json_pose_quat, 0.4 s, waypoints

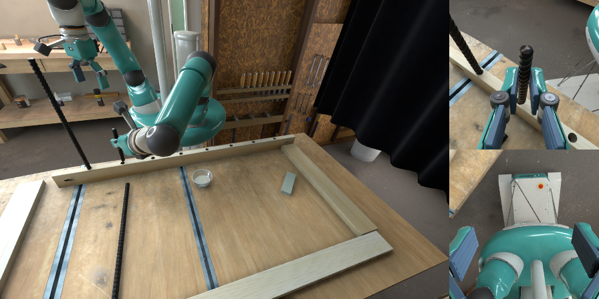R 438 37 254, 0 0 -100, 0 -100 0, 96. L 521 205 146, -16 -89 -44, -98 18 -1, 12. Camera 830 673 514, -72 -30 -62, -43 90 6
{"right": {"position": [0.438, 0.037, 0.254], "rotation": [0.000, -1.000, 0.000, 0.001], "gripper": 0.096}, "left": {"position": [0.521, 0.205, 0.146], "rotation": [0.404, 0.540, -0.653, 0.344], "gripper": 0.012}}

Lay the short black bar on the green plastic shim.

{"right": {"position": [0.437, 0.038, 0.254], "rotation": [0.000, -1.000, 0.000, 0.000]}, "left": {"position": [0.473, 0.297, 0.153], "rotation": [0.283, 0.454, -0.795, 0.286], "gripper": 0.000}}
